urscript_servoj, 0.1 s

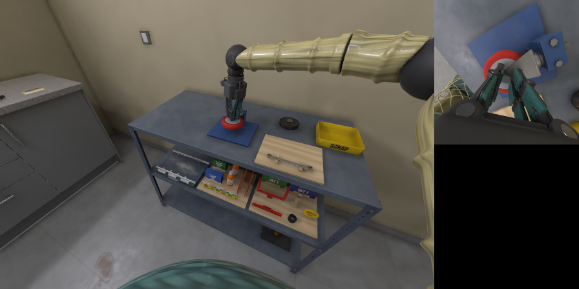R joints 119 9 70 81 121 81 26, 765 145 112, 0 0 -100, 61 -79 0, 20. Torso joints 470. Camera 131 25 468, 73 23 -64, 30 -96 0
servoj([2.0797, 0.1603, 1.2131, 1.4153, 2.1163, 1.4156, 0.4589])
rq_move(210)
set_torso([0.470])

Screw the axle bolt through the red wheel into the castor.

servoj([2.0364, 0.1736, 1.2775, 1.4152, 2.0593, 1.4586, 0.0222])
